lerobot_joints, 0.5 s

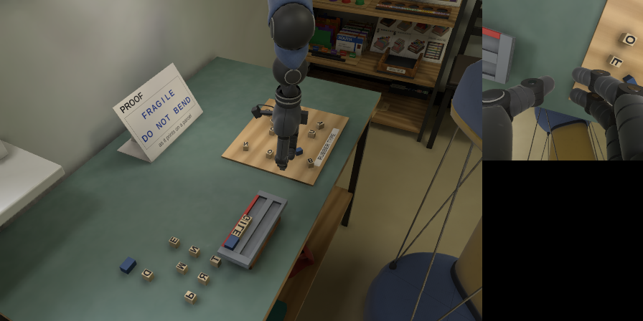R joints 107 37 -118 127 -69 0 -72, 592 -163 114, 1 -2 -100, -36 -93 1, 20, tips 0 -22 176, 15 21 178, -15 21 178. Torso joints 666. Camera 783 595 797, -7 -75 -66, -99 14 -4
{"j1.pos": 107.0, "j2.pos": 37.0, "j3.pos": -117.6, "j4.pos": 127.3, "j5.pos": -69.4, "j6.pos": -0.4, "j7.pos": -71.6, "grip.pos": 13, "thumb_x.pos": 0.0, "thumb_y.pos": -21.8, "thumb_z.pos": 176.1, "index_x.pos": 15.2, "index_y.pos": 21.1, "index_z.pos": 178.4, "middle_x.pos": -15.2, "middle_y.pos": 20.6, "middle_z.pos": 177.9, "t1.pos": 665.8}

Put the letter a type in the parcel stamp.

{"j1.pos": 108.7, "j2.pos": 51.4, "j3.pos": -120.6, "j4.pos": 137.7, "j5.pos": -72.5, "j6.pos": -3.5, "j7.pos": -42.5, "grip.pos": 13, "thumb_x.pos": 0.0, "thumb_y.pos": -21.9, "thumb_z.pos": 176.1, "index_x.pos": 15.2, "index_y.pos": 21.0, "index_z.pos": 178.5, "middle_x.pos": -15.2, "middle_y.pos": 20.2, "middle_z.pos": 177.9, "t1.pos": 666.2}
